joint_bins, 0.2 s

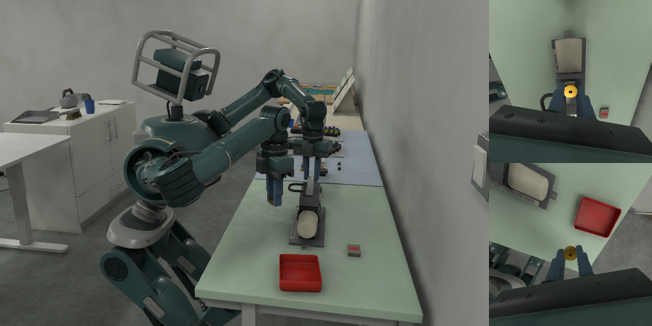R joints 113 57 -85 115 -69 106 -158, 376 -235 181, 1 0 -100, 63 -78 1, 22. L joints 128 19 -116 93 -54 78 137, 447 59 147, 0 1 -100, 97 -25 0, 22. Torso joints 252. Base. Camera 537 -1246 598, -22 93 -30, 97 23 0

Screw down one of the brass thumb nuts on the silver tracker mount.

128 128 128 128 128 128 128 1 118 133 142 129 117 137 52 33 128 128 128 128
